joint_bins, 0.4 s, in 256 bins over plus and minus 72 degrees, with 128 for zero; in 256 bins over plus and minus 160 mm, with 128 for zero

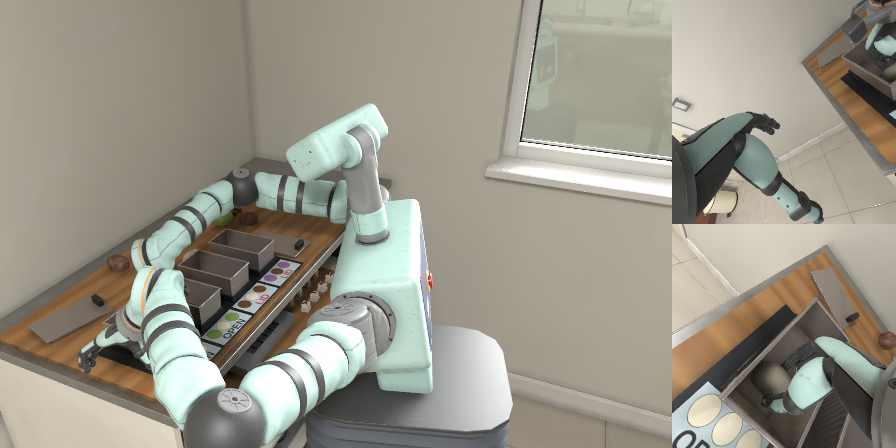R joints 105 29 -85 80 116 -96 119, 523 30 57, -40 12 -91, 87 -25 -42, 23, tips 13 13 104, 13 61 105, 5 37 56. L joints 90 96 -61 131 103 -86 87, 464 269 183, 0 0 -100, -100 1 0, 81, tips 13 20 98, 17 -98 99, 3 -99 100. Torso joints 197. Base. Camera 2 943 849, 12 -87 -47, -99 -13 -1

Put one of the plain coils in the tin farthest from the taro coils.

127 128 127 131 126 130 130 25 128 128 128 128 128 128 128 128 128 128 128 128 128 128 128 128 255 128 128 128 128 128 128 128 128 128 128 128 128 128
